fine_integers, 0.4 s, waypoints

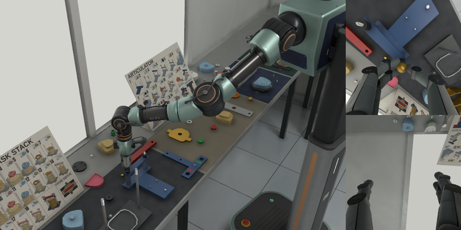R 475 -243 1134, 97 4 -25, -7 99 -12, 126, tips 0 -75 146, 12 74 147, -12 74 147. L 351 714 919, 0 0 -100, -83 56 0, 9, tips 0 13 145, 12 -15 146, -12 -12 146. Base. Camera -611 1381 2019, 58 -56 -59, -69 -73 0
47468,-24299,113447,-1497,18137,-623,12610,0,-7492,14557,1152,7364,14674,-1151,7364,14674,35142,71421,91894,-14795,27695,23,909,0,1283,14506,1152,-1473,14615,-1152,-1198,14615,0,0,0

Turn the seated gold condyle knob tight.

47440,-24365,113446,-1489,18141,-612,12610,0,-7487,14560,1152,7360,14675,-1152,7360,14675,35245,71308,91917,-1560,31424,-76,0,0,-812,13415,1151,300,13837,-1151,488,13830,5,-7,1
